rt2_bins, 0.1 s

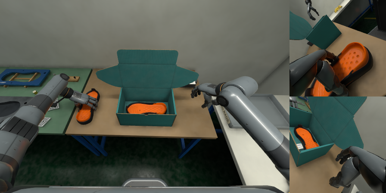R 507 -283 191, 0 1 -100, 92 40 1, 56, tips 17 11 124, 27 83 125, 6 83 125, -16 84 121. L 573 382 25, 10 1 -100, 2 100 1, 92, tips 17 7 123, 28 -100 125, 6 -101 124, -17 -101 121. Base. Head 0 52. Camera 125 0 710, 62 0 -79, 0 -100 0

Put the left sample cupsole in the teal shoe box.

0 128 128 128 128 128 128 105 128 128 128 128 128 128 128 128 128 128 128 128 128 128 128 128 128 128 48 128 124 128 127 132 128 128 133 128 129 133 128 128 128 128 128 128
